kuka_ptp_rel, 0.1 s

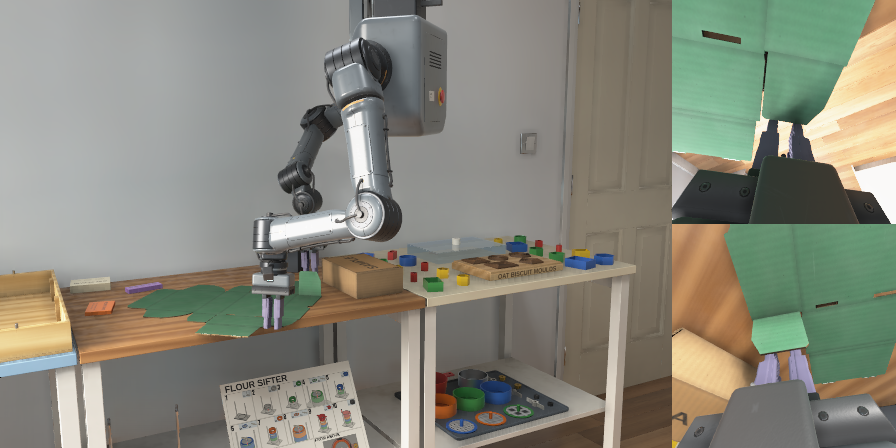R joints 70 15 -121 103 -63 -28 81, 292 -85 65, 1 -7 -100, 99 12 0, 16. L joints -19 18 -9 106 -60 -83 -10, 253 250 15, -1 14 -99, -99 -11 0, 16. Torso joints 636. Base. Camera -455 1664 515, 35 -92 -16, -94 -35 -2

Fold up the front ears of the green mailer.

R: PTP_REL {A1 -0.87, A2 -0.99, A3 0.68, A4 -1.10, A5 0.90, A6 -0.05, A7 -0.25}
L: GRIP(16.1)
